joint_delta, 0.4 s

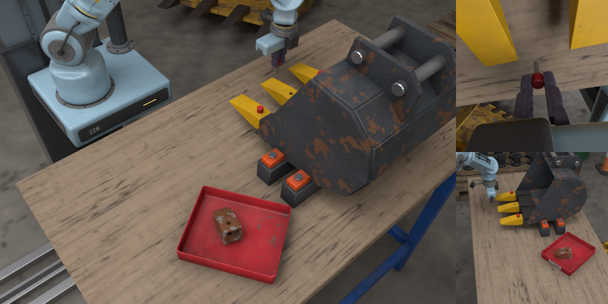R joints -47 38 7 92 -22 59 40, 406 432 81, 0 0 -100, 0 -100 0, 14. Torso joints 493. Camera 1068 -290 803, -51 42 -75, 63 77 0

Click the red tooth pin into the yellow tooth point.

R567487497425476607386486
